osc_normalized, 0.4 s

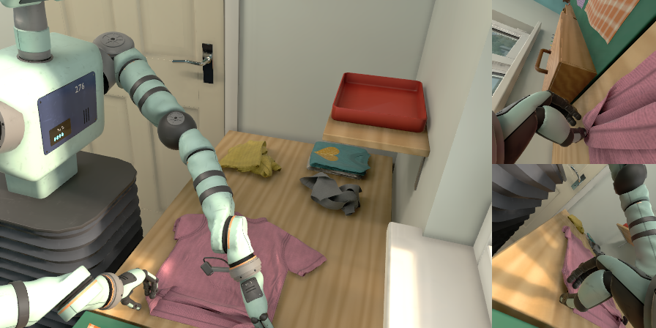R 347 -178 19, 15 21 -97, 25 94 25, 20, tips 13 23 105, 18 56 105, 3 55 105. L 619 -162 19, 40 14 -91, -48 88 -7, 14, tips 13 -26 104, 18 -53 105, 3 -53 105. Base. Camera 719 -689 723, -24 82 -52, 95 30 2

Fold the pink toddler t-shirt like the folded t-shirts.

[-0.009, -0.054, -0.002, -0.046, 0.015, 0.000, 0.46, 0.000, 0.000, 0.000, 0.000, 0.000, 0.000, 0.000, 0.000, 0.000, 0.002, -0.026, -0.006, -0.005, -0.021, 0.032, 0.56, -0.001, 0.006, 0.000, 0.000, 0.000, 0.000, 0.000, -0.009, 0.000, 0.000, 0.000, 0.000]
